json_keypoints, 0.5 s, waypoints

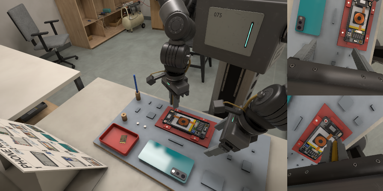R 481 2 91, 0 0 -100, -30 -95 0, 14. L 526 198 101, 11 -45 -88, -96 -26 1, 94. Camera 849 308 552, -45 -61 -65, -74 66 -10
{"right": {"points": [481.7, 1.7, 211.5, 486.4, 17.9, 91.5, 476.3, -14.1, 91.5]}, "left": {"points": [512.9, 252.7, 206.7, 471.4, 183.2, 101.4, 580.9, 213.1, 99.8]}}

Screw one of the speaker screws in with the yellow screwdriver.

{"right": {"points": [481.4, 0.6, 205.6, 487.0, 9.0, 85.6, 475.3, -7.2, 85.6]}, "left": {"points": [513.0, 252.5, 206.6, 471.5, 183.0, 101.4, 581.0, 212.9, 99.7]}}
